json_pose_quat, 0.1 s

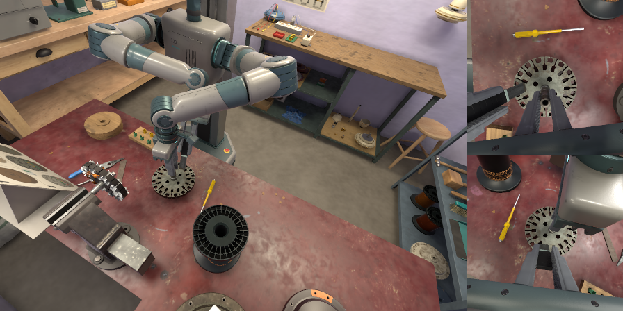R 527 286 127, 48 11 -87, 32 -94 6, 25. L 610 293 101, 0 0 -100, 96 27 0, 18. Base. Camera 961 637 747, -62 -22 -75, -46 88 13
{"right": {"position": [0.527, 0.286, 0.127], "rotation": [0.012, -0.953, -0.167, -0.254], "gripper": 0.025}, "left": {"position": [0.610, 0.293, 0.101], "rotation": [0.001, -0.606, -0.796, 0.000], "gripper": 0.018}, "base": [0.000, 0.000, 0.000]}

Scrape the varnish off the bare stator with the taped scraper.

{"right": {"position": [0.528, 0.276, 0.125], "rotation": [0.020, -0.947, -0.203, -0.249], "gripper": 0.016}, "left": {"position": [0.611, 0.293, 0.102], "rotation": [0.000, -0.786, -0.618, 0.001], "gripper": 0.000}}
